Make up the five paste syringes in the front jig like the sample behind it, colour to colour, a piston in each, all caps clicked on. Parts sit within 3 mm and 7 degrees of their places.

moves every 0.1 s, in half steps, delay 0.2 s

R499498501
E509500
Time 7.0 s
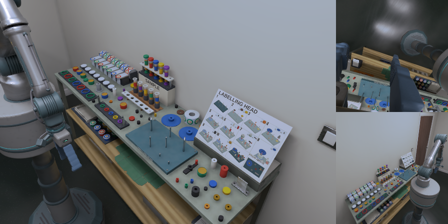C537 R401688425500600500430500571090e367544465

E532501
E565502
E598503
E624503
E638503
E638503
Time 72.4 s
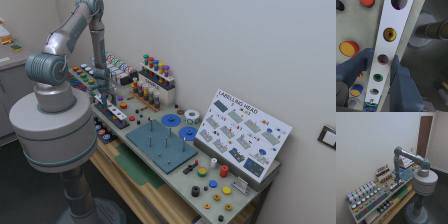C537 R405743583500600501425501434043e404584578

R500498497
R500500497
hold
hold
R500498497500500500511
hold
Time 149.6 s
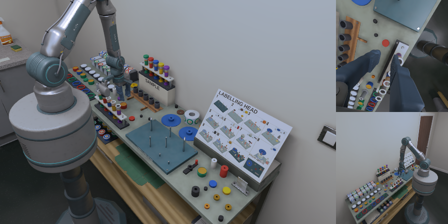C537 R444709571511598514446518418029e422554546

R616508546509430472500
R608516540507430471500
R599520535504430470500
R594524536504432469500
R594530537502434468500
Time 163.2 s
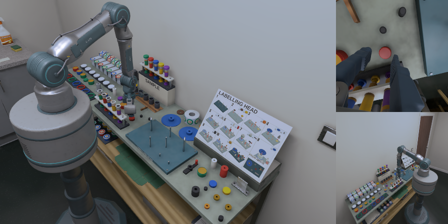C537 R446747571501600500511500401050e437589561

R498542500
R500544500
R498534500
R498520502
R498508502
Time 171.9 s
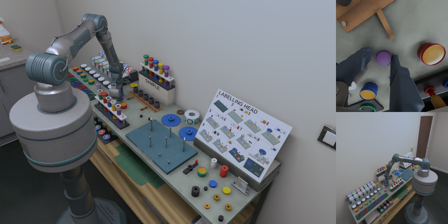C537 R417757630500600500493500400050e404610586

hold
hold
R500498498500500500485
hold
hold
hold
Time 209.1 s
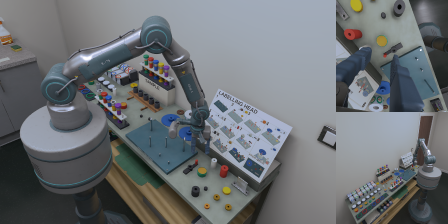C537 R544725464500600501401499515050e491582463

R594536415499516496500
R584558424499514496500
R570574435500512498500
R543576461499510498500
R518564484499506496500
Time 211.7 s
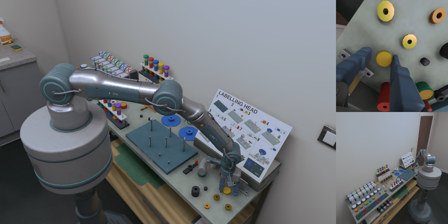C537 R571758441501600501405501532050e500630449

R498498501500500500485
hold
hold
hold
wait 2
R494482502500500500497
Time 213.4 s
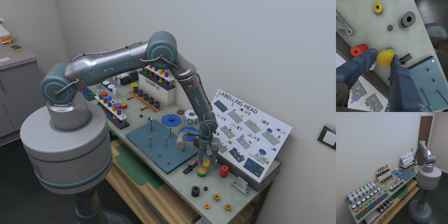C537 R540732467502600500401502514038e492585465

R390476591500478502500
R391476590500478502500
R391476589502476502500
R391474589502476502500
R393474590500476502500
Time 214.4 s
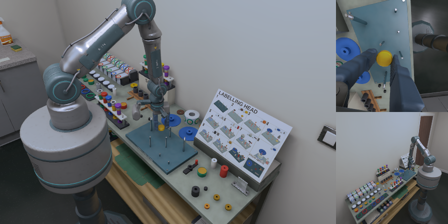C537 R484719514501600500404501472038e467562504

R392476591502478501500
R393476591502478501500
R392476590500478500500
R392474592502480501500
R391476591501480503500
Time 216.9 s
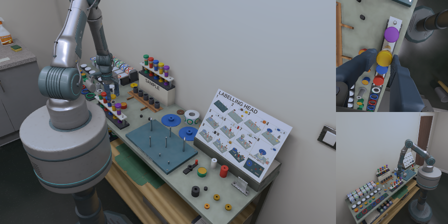C537 R415718573500600500425500434038e410563542

R500524497
R500522497
R498522496
R500518497
R501518496
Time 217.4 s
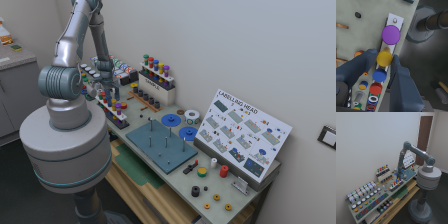C537 R415724573500600501425501434037e411569546

hold
R500516497
R498506496499500501500
R500498494
R500496494
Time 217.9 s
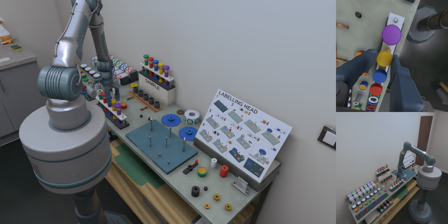C537 R415725573501600501425501434037e411570547

hold
hold
hold
hold
R500494494
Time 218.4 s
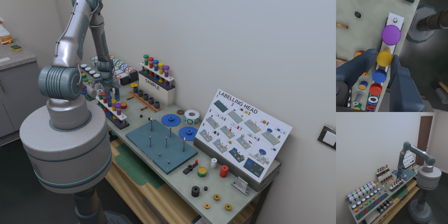C537 R415725573500600501425501434037e411569546

hold
hold
hold
R500498497500500500513
hold
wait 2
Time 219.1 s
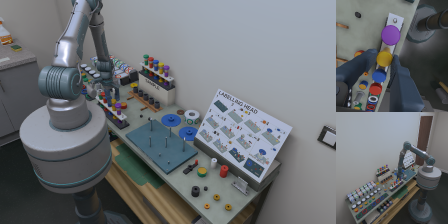C537 R415724573500600501425501434037e411569546

R500492497
R497466497500504500500
R495436503500508500500
R484420531500516500500
R473424561500526500500
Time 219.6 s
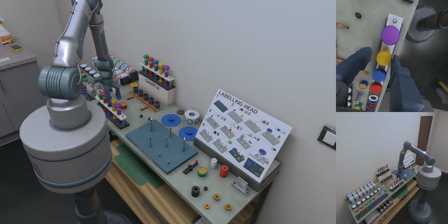C537 R414718573500600501423501436050e410563542

R461452596500536500500
R451484620500540500500
R448508627499540502500
R452516621502536501500
R461514598502528501500
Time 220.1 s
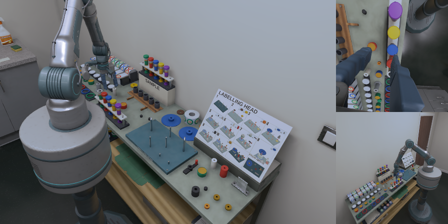C537 R405708596500600500408501460050e401566545

R471510570502518501500
R484504535
hold
hold
hold
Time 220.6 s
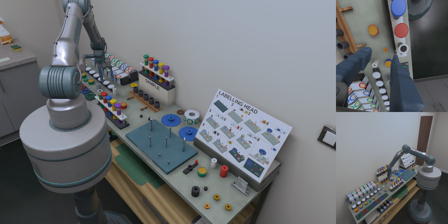C537 R397711616500600500403500477050e398576551

R500498498
B500505500
B501514500
B502524500
B502533500
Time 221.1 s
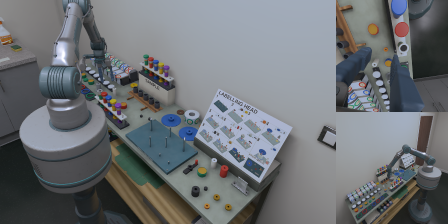C537 R397711616500600501403500477050e396576553

B502542500
B502549500
B503555501
B503560501
B504563501
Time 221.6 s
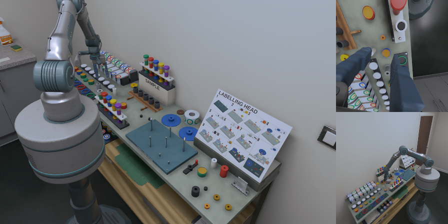C537 R380711635500600501403500477050e381576571

B504564500
B504563500
B503561500
B503558501
B503553501
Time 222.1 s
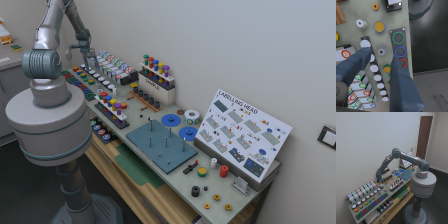C537 R358711660500600500403500477050e359576596

B503546500
B502538500
B501529500
B501520500
B501510500
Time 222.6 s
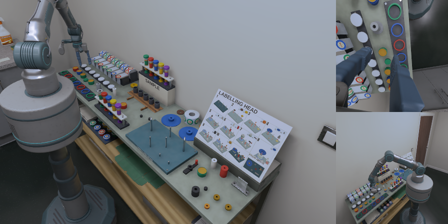C537 R343711676500600500403500477050e344576613

hold
hold
hold
hold
R490520516500504500500
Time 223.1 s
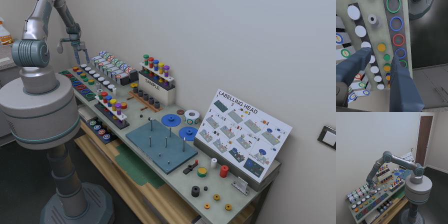C537 R341711679500600501403500477050e342576615

R485544535500508500500
R477572556500514500500
R471590567502518500500
R472604564502520500500
R476606553502520500500
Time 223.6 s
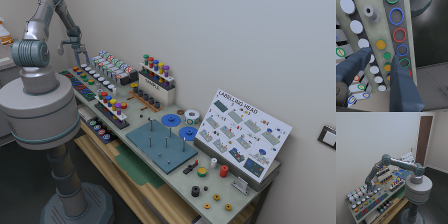C537 R337722688500600500401500484050e339594622

R484590533502516500500
R493568514504510500500
R498534502
R500510498
hold
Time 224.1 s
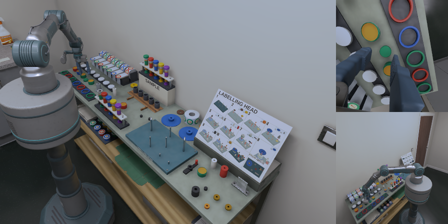C537 R333746699500600500400500498050e337619627

hold
hold
hold
R500514496
R502532494
R502544494
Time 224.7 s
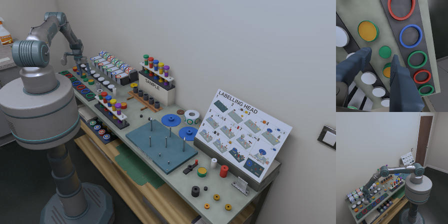C537 R333747699500600501400500498050e337620627

R502542498
R502532496
R504516496
hold
hold
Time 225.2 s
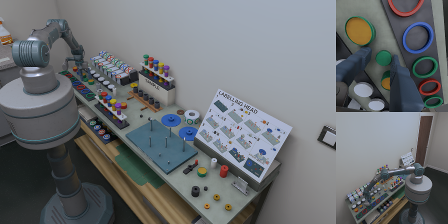C537 R334757699500600501400500498050e338630627

hold
R500498496500500500485
hold
hold
hold
R500492496
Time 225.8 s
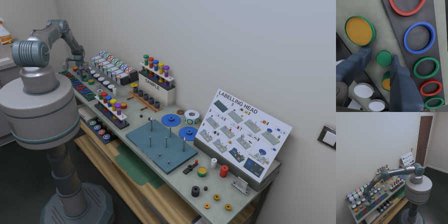C537 R334758699500600501400500498038e338630627

R500466496
R502436492500498500500
R517414468500494500500
R534410437500488500500
R550416412500484500500
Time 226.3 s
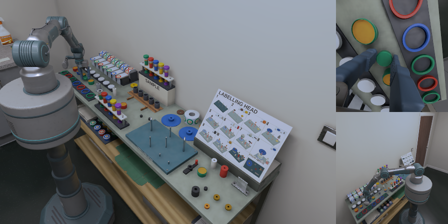C537 R335747696500600501400500496038e338617627

R560430394498480500500
R562442386498478500500
R563448384498476500500
R565450382498472500500
R567452382498472500500
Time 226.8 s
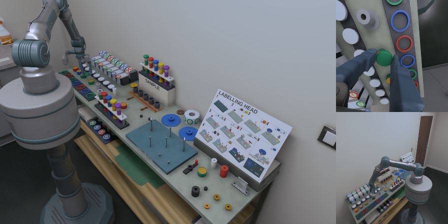C537 R348731673499600502402500480038e348585619

R568454382498472499500
R567454381496472499500
R565454382496472498500
R564454382498472499500
R566458381498474499500
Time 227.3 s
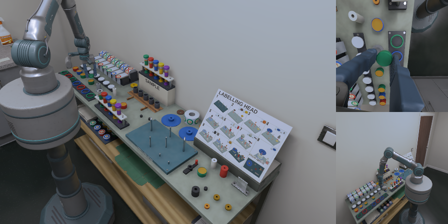C537 R368718639500600501412500453038e361565606

R568464380498478499500
R566476383498480499500
R560490393498484499500
R542514424498488499500
R524534455
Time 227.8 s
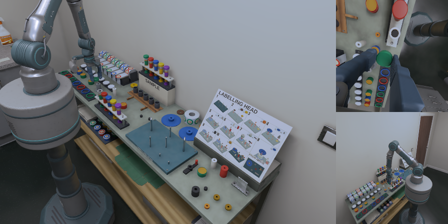C537 R383711612500600502422501438038e375554591

R508528481497496500500
R502510494
hold
hold
R500516497500500500490
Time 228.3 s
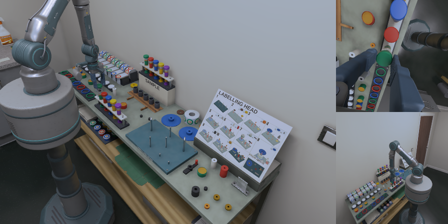C537 R388716604500600500425500434038e381558592

R500536500500500500490
R500538500500500500490
R500526500
R498520496
R498522496
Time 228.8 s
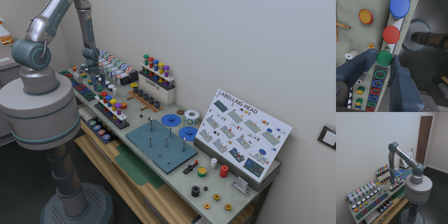C537 R388722604500600500425500434037e383564596

R500520497
R500518497
R500520497
R500518497
R500508497
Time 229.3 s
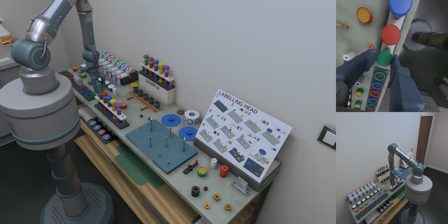C537 R388725604501600501425501434037e384566598

R500500497
R498498496
R498498496
hold
hold
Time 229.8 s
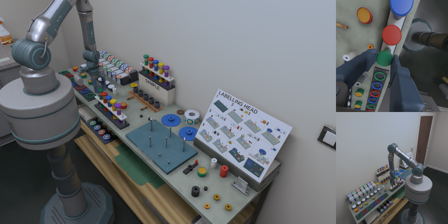C537 R388725604500600500425501434037e384566598

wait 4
R499498499500500500540
R499498499500500500540
R499498499500500500540
R500498497500500500540
R500498497500500500540
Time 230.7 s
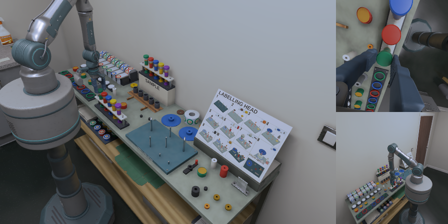C537 R388725604500600500425500434037e384566598

R500498497500500500540
R500498497500500500534
hold
hold
hold
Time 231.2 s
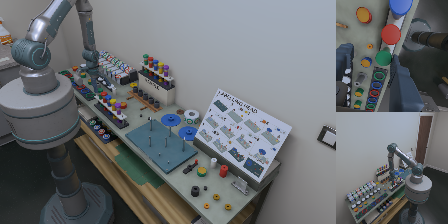C537 R388725604500600500425500434090e384566598

R500482497
R498454496
R508420494
R529392494
R560386492
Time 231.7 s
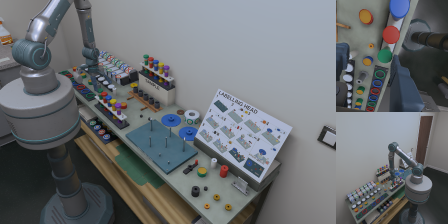C537 R389713604500600500425501434090e381558592

R593402489
R604424488
R592446491
R560466492
R527486497
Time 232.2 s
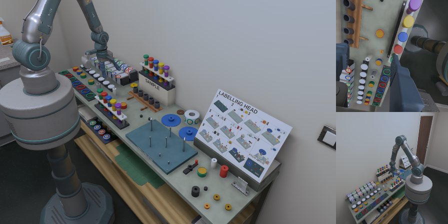C537 R409693601500600501425500434090e383543571

hold
R499498499
hold
hold
hold
